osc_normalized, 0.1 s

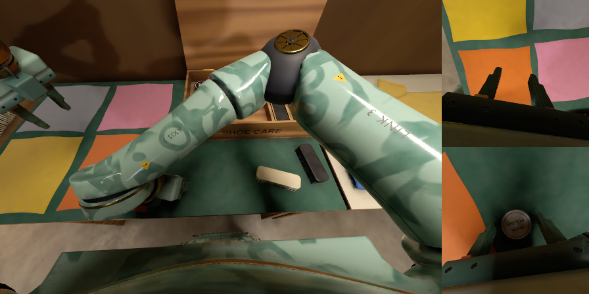R 329 124 797, 29 -9 -95, -27 -96 1, 75. L 460 377 941, 7 21 -98, 94 -35 -1, 50. Base. Head -3 60. Camera 205 -3 1199, 50 -2 -87, -5 -100 0

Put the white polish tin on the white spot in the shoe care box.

[0.004, 0.001, -0.021, 0.000, 0.000, 0.000, -0.31, 0.000, 0.000, 0.000, 0.000, 0.000, 0.000, 0.10, 0.000, 0.000, 0.000, 0.000, 0.000]
